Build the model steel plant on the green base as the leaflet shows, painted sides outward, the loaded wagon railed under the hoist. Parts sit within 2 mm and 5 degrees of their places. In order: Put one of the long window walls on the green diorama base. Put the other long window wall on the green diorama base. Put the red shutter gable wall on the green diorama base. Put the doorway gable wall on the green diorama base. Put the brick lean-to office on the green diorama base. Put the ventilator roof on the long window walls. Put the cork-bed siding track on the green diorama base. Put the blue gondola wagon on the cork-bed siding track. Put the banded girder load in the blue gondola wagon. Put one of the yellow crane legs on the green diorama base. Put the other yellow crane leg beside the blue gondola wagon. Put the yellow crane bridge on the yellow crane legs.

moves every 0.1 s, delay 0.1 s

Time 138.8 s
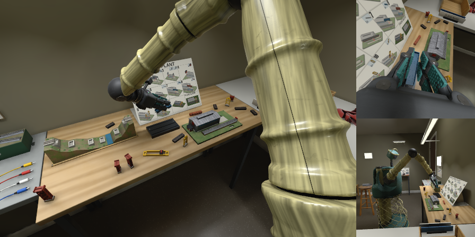C538 R484604412560560552561508421018e538493351 E478538

R551504497501503501500
R552505499501503501500
R552505499
R551505500501502500500
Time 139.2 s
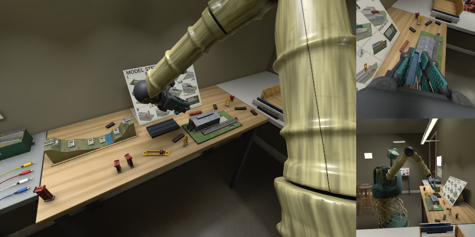C538 R508606411561560551557511419018e556490350 E478538

R551506500501503500500
R551506502501503500500
R551507503501502500500
R551508505501502500500
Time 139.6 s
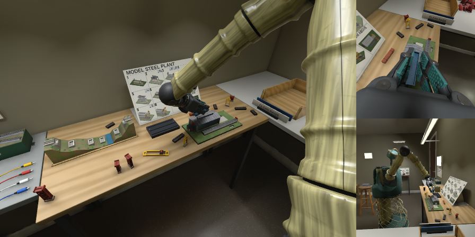C538 R531609412563560550554512417018e573490347 E478538

R550510506501503500500
R547511508501503501500
R542512510501502501500
R536513511501502500500
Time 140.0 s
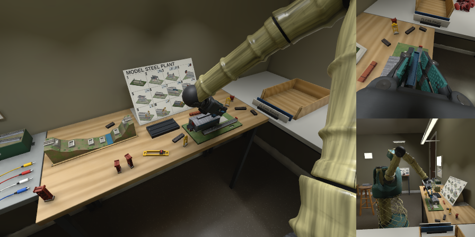C538 R553613415564560548551514415018e590493344 E478538

R529514511
R521515511501501500500
R514515509
R507514506
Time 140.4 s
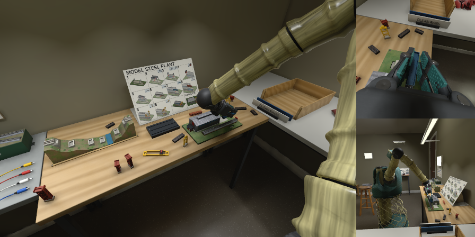C538 R567620420565560547549515414018e598498345 E478538

R502512503
R500508501501500500500
R500505500
hold
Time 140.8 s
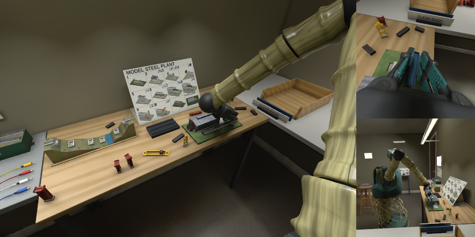C538 R569625422565559547549515414018e598502348 E478538

hold
R499499500
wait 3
R500501500
R499503500
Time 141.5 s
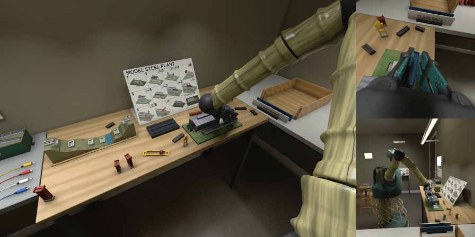C538 R569626422565559548549516414018e598502348 E478538

R499505500
R499504500
R500504499
R500504499
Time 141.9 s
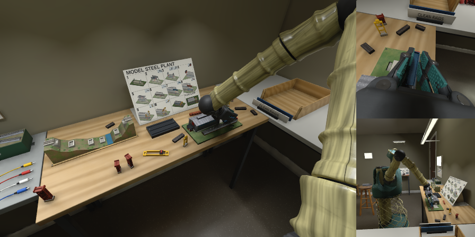C538 R569628422565559548549516414018e597503349 E478538

R499504499
R499502500
hold
R500500499
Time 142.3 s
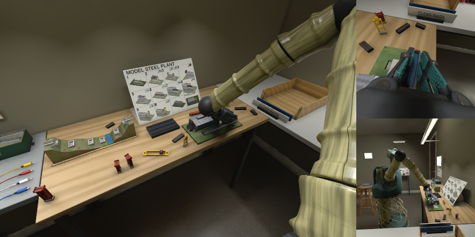C538 R569629422565559548549516414018e597504350 E478538

R500501499
hold
R499501500
R500500500
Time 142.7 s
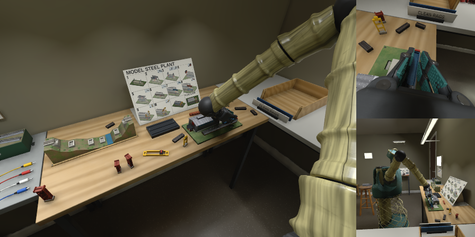C538 R569630422565559548549516414018e597504350 E478538

R500499500
hold
hold
hold
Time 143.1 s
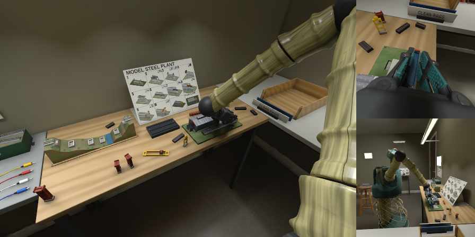C538 R569630422565559548549516414018e597504350 E478538

hold
hold
hold
R500499499
